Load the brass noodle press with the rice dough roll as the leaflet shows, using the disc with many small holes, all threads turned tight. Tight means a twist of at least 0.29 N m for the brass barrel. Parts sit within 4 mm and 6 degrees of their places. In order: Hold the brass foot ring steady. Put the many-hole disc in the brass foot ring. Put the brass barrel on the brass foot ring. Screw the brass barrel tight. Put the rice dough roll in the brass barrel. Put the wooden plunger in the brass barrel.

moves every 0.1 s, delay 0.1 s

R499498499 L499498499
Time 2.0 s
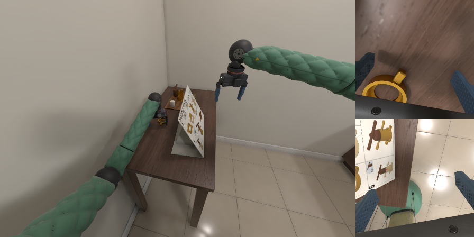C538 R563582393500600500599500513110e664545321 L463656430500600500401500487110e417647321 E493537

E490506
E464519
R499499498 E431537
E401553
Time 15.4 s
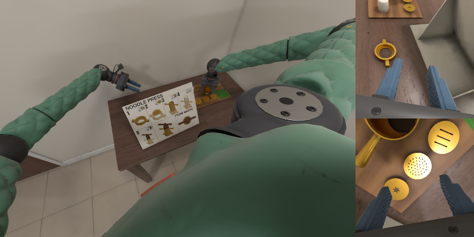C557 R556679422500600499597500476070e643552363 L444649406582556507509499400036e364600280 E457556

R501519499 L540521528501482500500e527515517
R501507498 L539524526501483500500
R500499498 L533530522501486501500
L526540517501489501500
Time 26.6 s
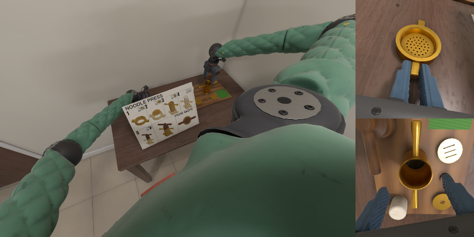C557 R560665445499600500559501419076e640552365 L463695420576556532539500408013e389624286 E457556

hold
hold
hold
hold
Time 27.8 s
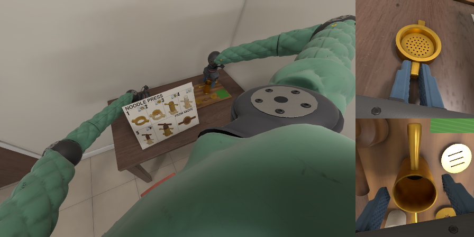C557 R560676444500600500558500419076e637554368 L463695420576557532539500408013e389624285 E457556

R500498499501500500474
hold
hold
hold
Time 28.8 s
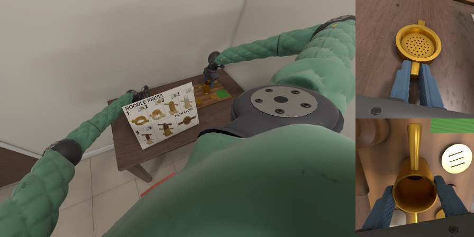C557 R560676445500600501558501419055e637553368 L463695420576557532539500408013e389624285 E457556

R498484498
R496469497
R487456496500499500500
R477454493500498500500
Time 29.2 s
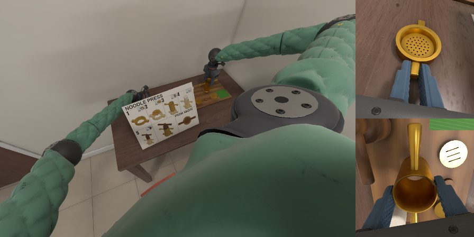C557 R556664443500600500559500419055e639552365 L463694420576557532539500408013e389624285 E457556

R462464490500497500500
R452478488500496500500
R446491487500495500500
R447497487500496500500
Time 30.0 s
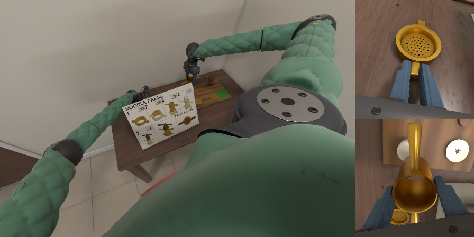C557 R517658434500600500568500427055e622556381 L463695420576556532539500408013e389623285 E457556

R447499486500496501500e460508527
R448500486500496501500
R448499486500496500500
R447499486500495500500
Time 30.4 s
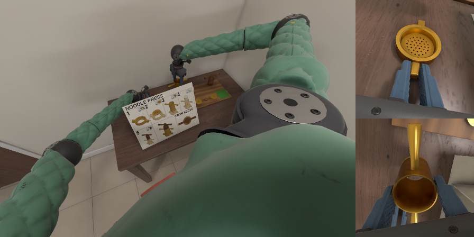C557 R494659429500600500572500431055e607560391 L463695420576557532539500408013e389623285 E457556

R449500486500495500500
R451502487500496501500
R466508491501498500500e463508515
R483513494501499500500
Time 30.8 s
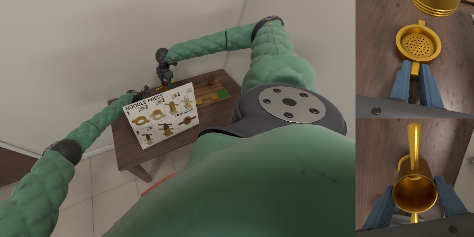C557 R476662425500600500576500435055e592563398 L464695420576557532539500408013e390623285 E457556

R495508497
hold
R501496499
hold
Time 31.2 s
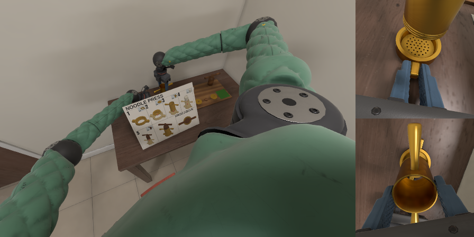C557 R474665424500600500576501435055e590564398 L464695420576556532539500408013e390624285 E457556

R500498498
R500506499
R500514499
R501516498
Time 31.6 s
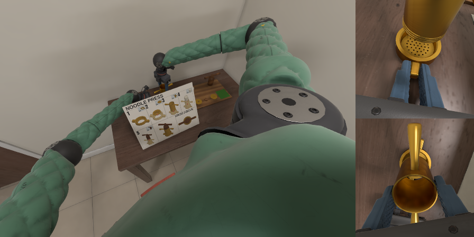C557 R474670424500600501576501435055e589566398 L464695420576557532539500408013e390623285 E457556

R500513498499500500500
R500509498
R500507498
R500503498
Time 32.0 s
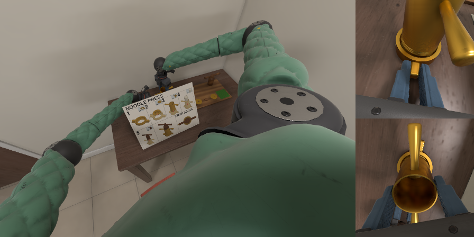C557 R474675424500600500576500435055e588568399 L464695420576557532539500408014e390623285 E457556

hold
hold
R500500499500509500500
R500500499500519500500
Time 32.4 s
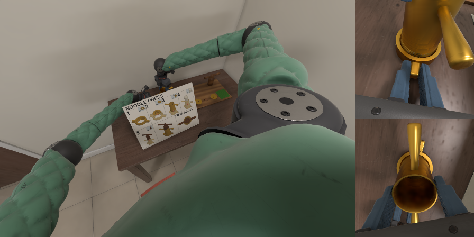C557 R474675424500600500570500429055e587568399 L464695420576556532539500408014e390624285 E457556

R500500498500535500500e493504502
R500500499500548500500
R500500499500556500500
R500500499500555500500
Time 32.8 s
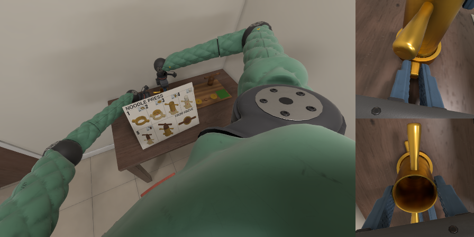C557 R474675424500600500519500402055e588569399 L464695420576556532539500408014e390624285 E457556

R500500499500551499500e492506502
R500502499500543500513
R500501499500525500500
hold
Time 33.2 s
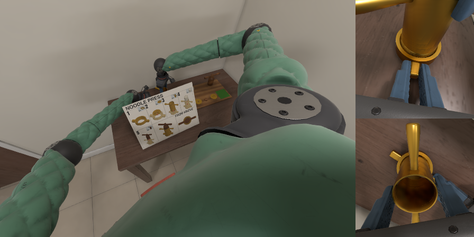C557 R474676425500600500460500408068e588570399 L464695420576556532539500408014e390624285 E457556

R500498499500501500500
R500496498
R500486498
R499477498
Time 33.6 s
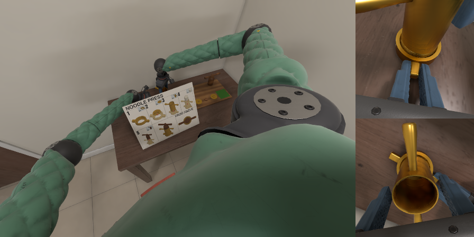C557 R474673424500600500460500409068e589569398 L464695420576556532539500408014e390623285 E457556

R493477495498500504500
R485483491495500508460
R479491489492500510460
R476496489491500512460
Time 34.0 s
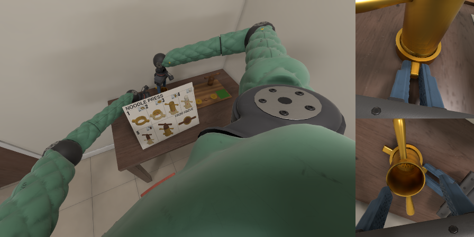C557 R469667422490599493460490409058e590569398 L464695420576556532539500408014e390624285 E457556

R477499489492500512460e492507502
R480499490493500511464e492506502
R488498493496500507500
R496498496
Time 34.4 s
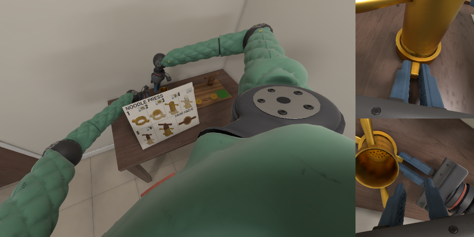C557 R461667418476596484463475411005e589570398 L464695420576556532539500408014e390624285 E457556

hold
hold
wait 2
R499511503
R498523509
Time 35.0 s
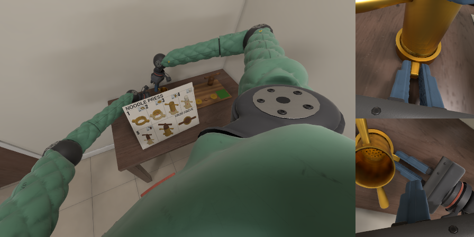C557 R460669419476596484463475411000e589571398 L464695420576556532539500408014e390624285 E457556

R498523517
R500514523
R505506527501499500500
R513500529501498500500
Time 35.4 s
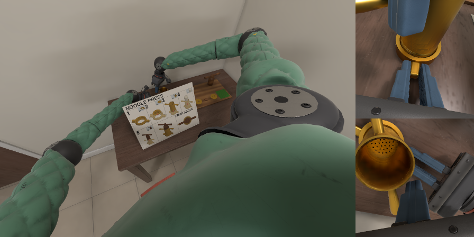C557 R460677426476596483463475411000e585574399 L464695420576556532539500408014e390624285 E457556

R528498530501497501500
R541498524502496501500
R549498508502495501500
R549498487502494501500e532491488
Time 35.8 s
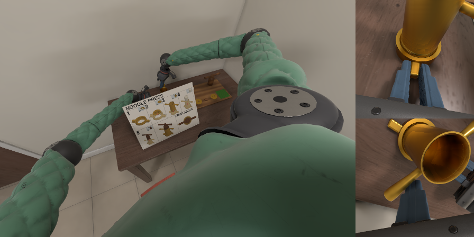C557 R473677438476596484468476408000e595572395 L464695420576556532539500408014e390624285 E457556

R541499468502495501500e532489487
R527498455501495500500
R507499447501495500500
R487499450501495501500
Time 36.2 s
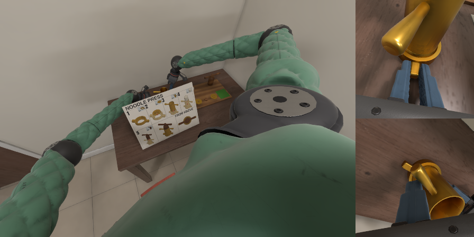C557 R487677424476596484475478406000e607568390 L463694420576556532539500408014e389624285 E457556

R469499458501494501500
R457499472501494500500
R450499491501495500500
R449499509501495501500e451514519
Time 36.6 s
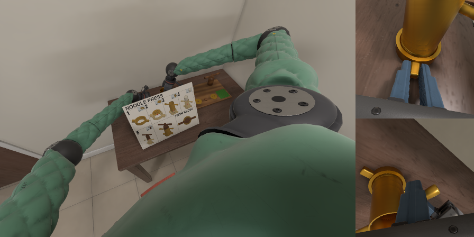C557 R473677410476596484483480404000e597572394 L463695420576556532538500408014e390624286 E457556

R460498527501495501500e455511516
R473498540501495501500e463509512
R492498548501495502500e476507507
R510498549502495502500
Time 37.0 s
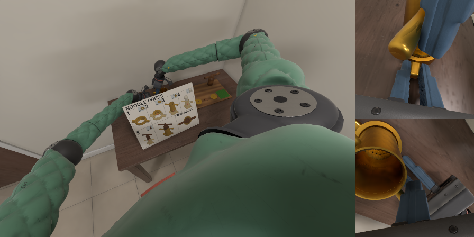C557 R459678423476596483491480402000e584575399 L464695420576556532539500408014e390623286 E457556

R530498540502496501500
R543498526502496501500
R549498507502495501500
R549498489502495501500
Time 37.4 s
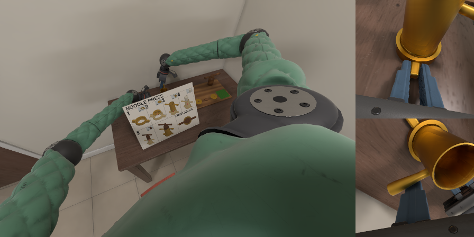C557 R475678437475596483499483402000e594573395 L464695420576556532539500408014e390624285 E457556

R542499470502495501500
R529499456501495500500
R510499449501495500500
R491499449501495500500e499499501
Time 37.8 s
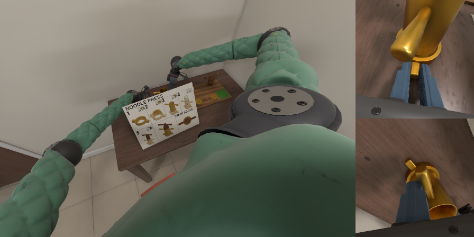C557 R487678422476596484506485401000e607570389 L463695420576556532539500408014e389624285 E457556

R472499457501495501500
R458498469501494501500
R450499487500494500500
R450499506501495501500
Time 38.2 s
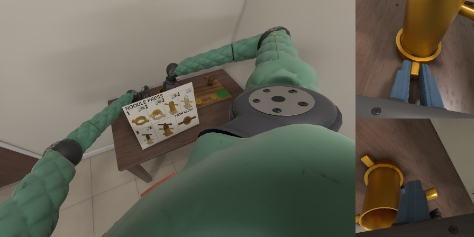C557 R474678410476596484513487402000e597573394 L463695420576556532538500408014e390624286 E457556

R458499526501495501500
R470498540501495501500
R489498547501495501500e474505508
R507498548502495502500e487502504
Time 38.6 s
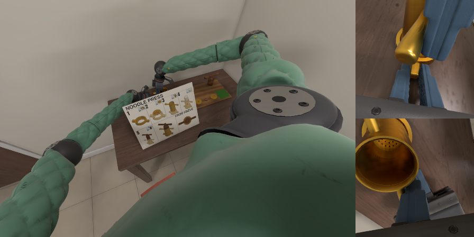C557 R459678422476596483520488403000e584576399 L464695420576557532539500408014e390623285 E457556

R527498542502495502500e503500499
R541498529502495501500
R549498510502496501500
R550498491502496501500
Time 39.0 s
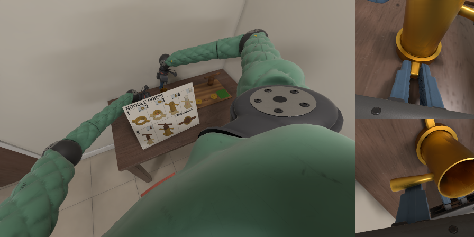C557 R472678438476596483528490404000e593573396 L464695420576556532539500408014e390623285 E457556

R543499473502495500500
R531499459502495500500
R512499450501495501500
R495499447501495501500
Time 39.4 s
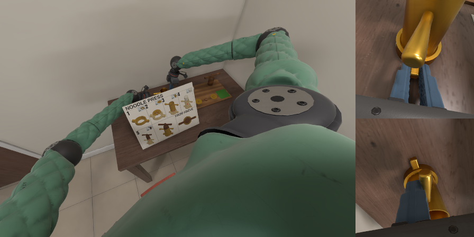C557 R487678426475596484534494406000e607570389 L464695420576556532538500408014e389624285 E457556

R474499456501495500500e483506508
R462498469501495500500
R460497485500495501500
R469494497500497500500
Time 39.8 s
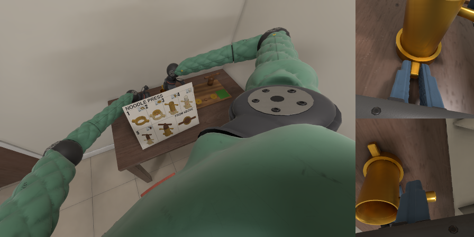C557 R474679410476596484542495409000e600573393 L463695420576556532538500408014e390624285 E457556

R482480504502498499500
R496468507503499496540
R506475516506500491540
R509489525509500487540
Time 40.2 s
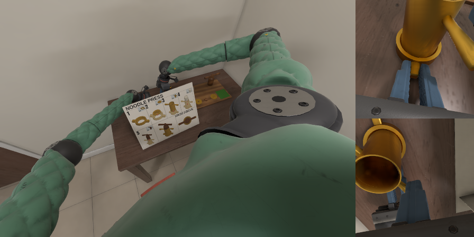C557 R471671413480597487543496410000e596571395 L464695420576556532538500408014e390624285 E457556

R509499527510500486540
R507499524509500487540e476499510
R505499514505500491528
hold
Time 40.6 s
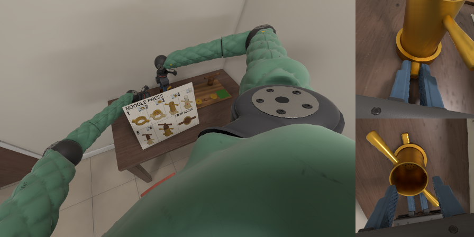C557 R474670424499600499543500410068e590569398 L464695420576556532538500408014e390624285 E457556

hold
R500498498501500500500
hold
hold
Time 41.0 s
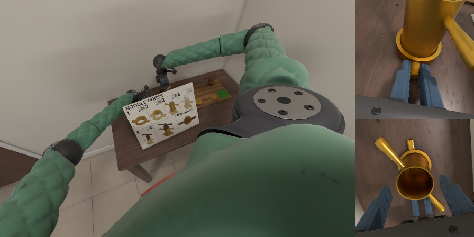C557 R474670424500600500543500410068e590569398 L464695420576556532539500408014e390624285 E457556

R500506499
R500512499
R500510498
hold
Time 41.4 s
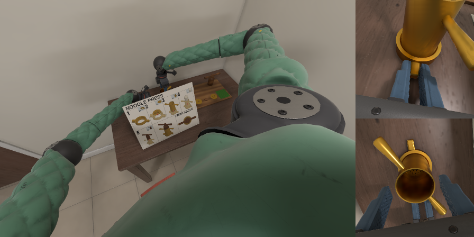C557 R474673424500600500543500410068e589571398 L464695420576556532539500408014e390623285 E457556

hold
R500498499500500500481
R500498499
hold
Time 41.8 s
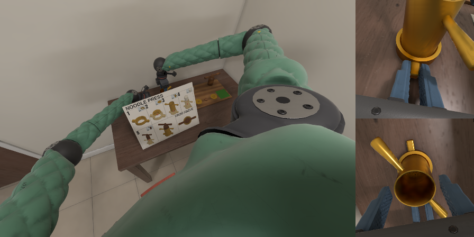C557 R474674424500600500543500410067e589571398 L464695420576556532539500408014e390624285 E457556

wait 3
R500498499500500500493
R500499499500500500504
R500500499500501500500
R500500499500508500500
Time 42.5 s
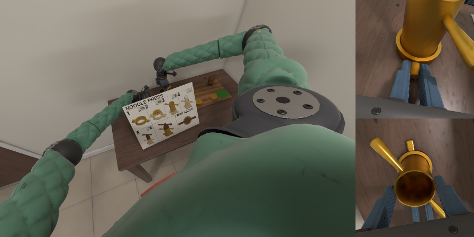C557 R474674424500600500543500410056e589571398 L464695420576556532539500408014e390624285 E457556

R500500499500518500500
R500500499500531500500
R500500499500540500500
R500500499500536500500e493503502
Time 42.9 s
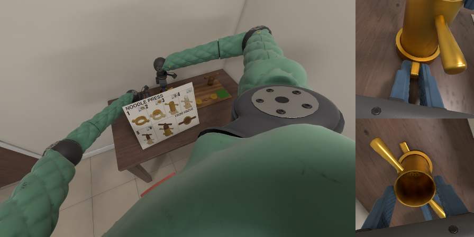C557 R474674424500600500496500400056e589572398 L464695420576556532539500408014e390624285 E457556

R500500499500528500500
R500499499500525500500
R500499499501526500504
R500499499501523500500
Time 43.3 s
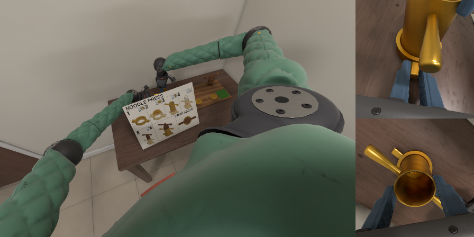C557 R474674424500600500463500407056e589572398 L464695420576556531538500407014e390623286 E457556

R501499499500518500500
R501499499500511500504
hold
hold
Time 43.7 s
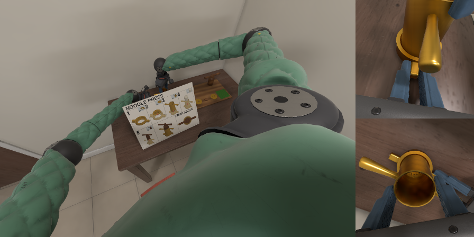C557 R474674424500600500451500413056e590573397 L464695420576556532539500408014e390624285 E457556

hold
hold
R500499499500506500500
R500499499500511500500
R500499499500513500500
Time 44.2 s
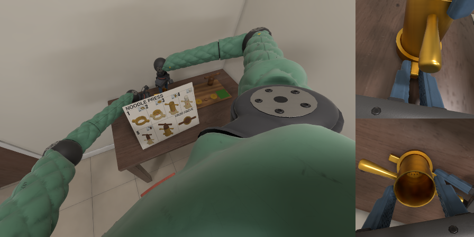C557 R474674424500600500445500416055e590573397 L464695420576556532539500408014e390624285 E457556

R500499499500512500504
R500499499500509500500
R500499499500505500500
R500499499500503500504
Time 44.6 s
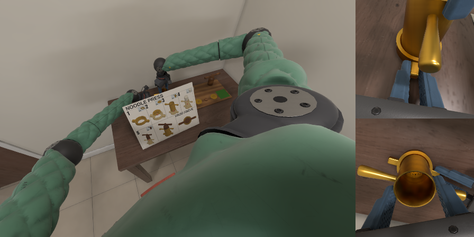C557 R474674424500600500437500422056e590573397 L464695420576556531538500407014e390623285 E457556

hold
hold
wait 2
R501499499500502500512
hold
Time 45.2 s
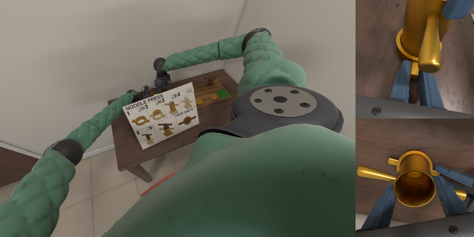C557 R474675424500600500436500423068e590573397 L464695420576556532538500408014e390624285 E457556

R500498498
hold
R501491499
R503479500
